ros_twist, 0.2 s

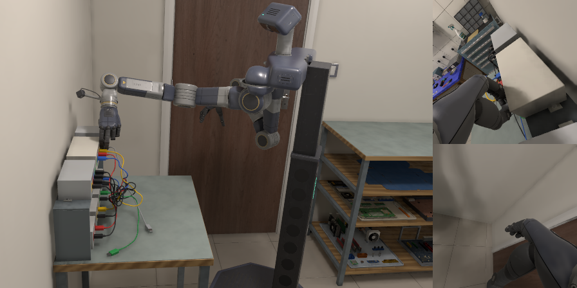R 390 -279 133, 0 0 -100, 100 0 0, 96, tips 15 -12 123, 21 106 124, 4 106 125, -13 107 122, -28 104 102. L 580 440 221, 2 4 -100, 53 -84 -3, 9, tips 12 -36 123, 24 -59 126, 7 -61 125, -10 -43 56, -22 -42 51. Base. Camera -225 1760 834, 26 -90 -36, -95 -30 8

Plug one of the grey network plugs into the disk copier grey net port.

right_twist: {linear: {x: -0.002, y: -0.001, z: 0.001}, angular: {x: 0.00, y: 0.00, z: 0.00}}
right_gripper: {position: 0.096}
right_thumb: {thumb_x: 0.000, thumb_y: 0.000, thumb_z: 0.000}
right_index: {index_x: 0.000, index_y: 0.000, index_z: 0.000}
right_middle: {middle_x: 0.000, middle_y: 0.000, middle_z: 0.000}
right_ring: {ring_x: 0.000, ring_y: 0.000, ring_z: 0.000}
right_little: {little_x: 0.000, little_y: 0.000, little_z: 0.000}
left_twist: {linear: {x: 0.009, y: 0.006, z: 0.001}, angular: {x: 0.00, y: 0.00, z: 0.00}}
left_gripper: {position: 0.000}
left_thumb: {thumb_x: -0.013, thumb_y: 0.085, thumb_z: 0.032}
left_index: {index_x: 0.009, index_y: -0.053, index_z: 0.018}
left_middle: {middle_x: 0.005, middle_y: -0.043, middle_z: 0.018}
left_ring: {ring_x: 0.000, ring_y: 0.000, ring_z: 0.000}
left_little: {little_x: 0.000, little_y: 0.000, little_z: 0.000}
cmd_vel: {linear: {x: -0.001, y: 0.000}, angular: {z: 0.00}}
